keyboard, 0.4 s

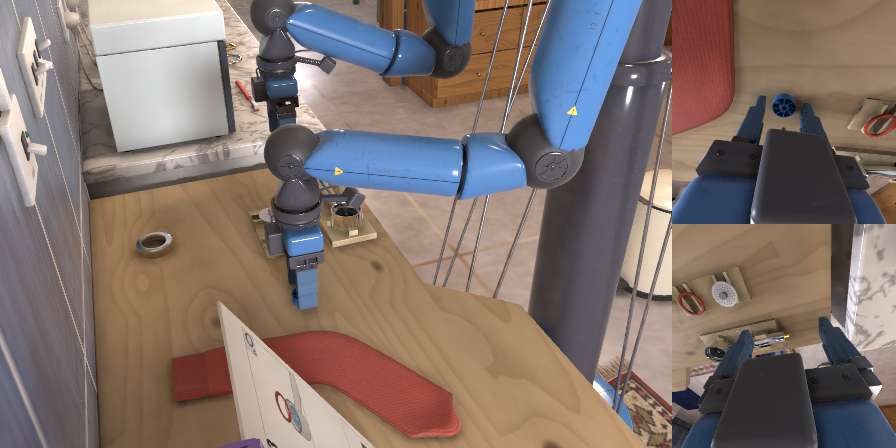R -111 524 1085, 0 100 0, -28 0 96, 94. L -65 612 756, 0 100 0, -27 0 96, 50. Base. Camera 636, -1 55 83, 100 2 0

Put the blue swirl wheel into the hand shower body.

L> f3
